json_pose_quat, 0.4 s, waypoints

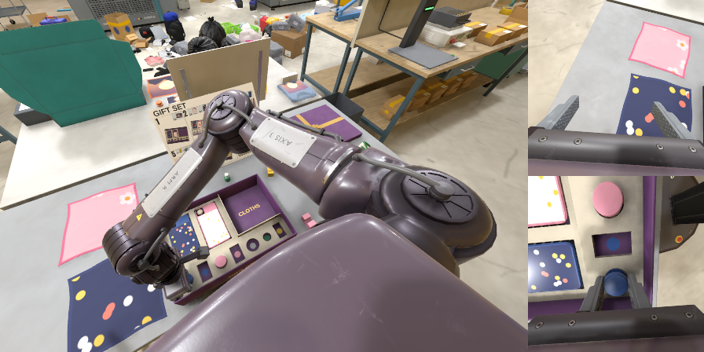R 336 53 60, 0 0 -100, -98 21 0, 34. L 411 404 237, 64 0 -77, 0 -100 0, 110. Base. Head -41 53. Camera 111 -47 698, 45 -40 -80, -66 -75 0
{"right": {"position": [0.336, 0.053, 0.060], "rotation": [0.000, -0.630, 0.776, 0.000], "gripper": 0.034}, "left": {"position": [0.411, 0.404, 0.237], "rotation": [0.000, -0.940, -0.001, -0.342], "gripper": 0.110}, "base": [0.000, 0.000, 0.000], "head": [-0.718, 0.927]}

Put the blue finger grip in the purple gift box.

{"right": {"position": [0.336, 0.053, 0.057], "gripper": 0.031}}
